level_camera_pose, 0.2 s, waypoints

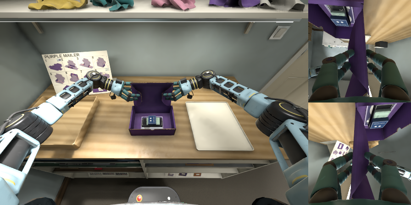R 68 430 441, -91 42 -5, 2 -8 -100, 21, tips 19 -19 131, 19 18 131, -19 26 131, -19 -21 131. L -95 431 439, 91 42 -2, -1 7 100, 22, tips 18 19 132, 19 -19 132, -19 -30 132, -19 28 131. Base. Head 0 49. Camera 611, 0 75 66, 100 0 0
R517608360409542495502492400021t500500500i500500500m500500500r500500500 L476608360591542498499507600022t500500500i500500500m500500500r500500500 B500500500 E500500

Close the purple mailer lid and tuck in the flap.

R517608361409542496501493400000t500526487i500464478m500461481r500538479 L476608360591542498499507600000t500481491i500529485m500532488r500470489 E500499
